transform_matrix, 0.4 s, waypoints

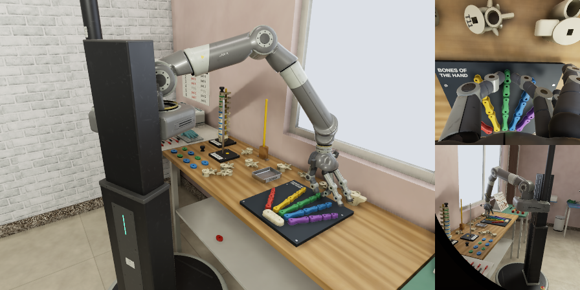R 403 -530 44, -2 -6 -100, -41 -91 7, 10, tips 0 -17 176, 30 113 166, 0 16 178, -30 114 166. Base. Camera -665 -705 644, 78 50 -37, 54 -84 0
matrix: 0.911 -0.411 -0.022 0.403 -0.412 -0.909 -0.064 -0.530 0.006 0.068 -0.998 0.044; gripper: 0.010; thumb: 0.000 -0.017 0.176; index: 0.030 0.113 0.166; middle: 0.000 0.016 0.178; ring: -0.030 0.114 0.166
base: 0.000 0.000 0.000

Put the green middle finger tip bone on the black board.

matrix: 0.911 -0.411 -0.019 0.403 -0.412 -0.910 -0.052 -0.529 0.005 0.055 -0.998 0.111; gripper: 0.045; thumb: 0.000 -0.038 0.176; index: 0.030 0.121 0.160; middle: 0.000 0.036 0.178; ring: -0.030 0.121 0.160
